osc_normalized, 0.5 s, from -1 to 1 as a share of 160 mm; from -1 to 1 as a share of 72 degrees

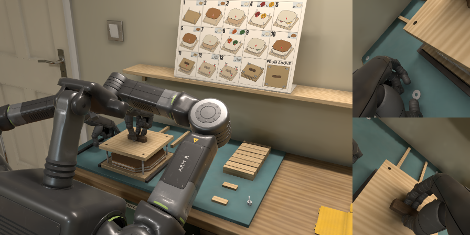R 525 74 114, 0 0 -100, 100 0 0, 12, tips 15 33 124, 24 60 126, 6 61 125, -10 43 56, -22 42 51. L 554 239 25, 0 0 -100, -96 26 0, 16, tips 17 -25 106, 18 -69 108, 6 -44 74, -10 -40 66, -21 -39 59. Base. Camera -238 -512 578, 80 46 -39, 49 -87 -1

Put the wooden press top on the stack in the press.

[-0.004, 0.007, -0.019, 0.000, -0.013, -0.021, 1.00, 0.000, 0.000, 0.000, 0.000, 0.000, 0.000, 0.000, 0.000, 0.000, 0.000, 0.000, 0.000, 0.000, 0.000, 0.000, 0.000, 0.000, -0.003, 0.000, 0.000, 0.000, 0.67, 0.000, 0.000, 0.000, 0.000, 0.000, 0.000, 0.000, 0.000, 0.000, 0.000, 0.000, 0.000, 0.000, 0.000, 0.000, 0.000, 0.000, 0.000]
